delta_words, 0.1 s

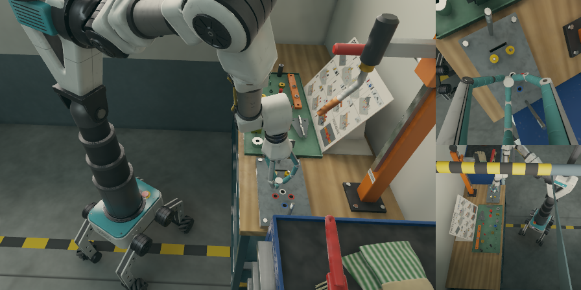R 207 738 546, 20 98 -1, 51 -11 -85, 18, tips 0 -15 199, 13 8 199, -14 8 199. Base. Camera 1583, 1 72 69, 100 -2 0

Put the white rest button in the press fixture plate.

R right 20 down 11 near 9 cw 3 close 15t500514495i480488491m521487491 B500500500
